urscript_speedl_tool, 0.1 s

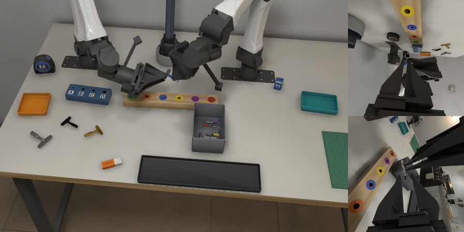R -27 900 999, 94 29 -16, 22 -92 -33, 24. L 14 902 997, -71 62 33, -43 -2 -90, 9. Camera 1855, 1 74 68, 100 -1 0

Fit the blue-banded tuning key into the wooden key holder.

speedl(in_tool([-0.008, 0.001, 0.012, 0.00, 0.00, 0.00]), a=5) # right
rq_move(174) # right
speedl(in_tool([0.000, 0.000, 0.000, 0.00, 0.00, 0.00]), a=5) # left
rq_move(255) # left
